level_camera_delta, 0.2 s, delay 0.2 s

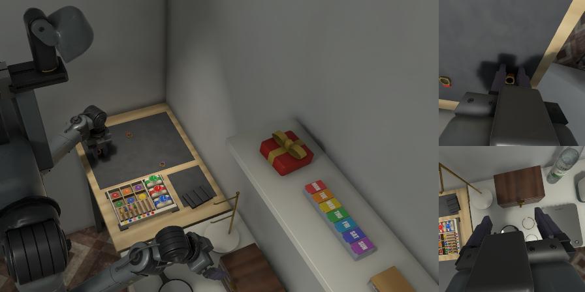R 88 1099 600, 52 81 27, 46 0 -89, 94. L -347 1368 1189, 0 100 0, -86 0 -52, 26. Base. Camera 1382, 7 73 68, 100 -10 0

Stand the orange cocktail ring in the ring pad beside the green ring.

R500500500 L500501500500500500485 B500500500
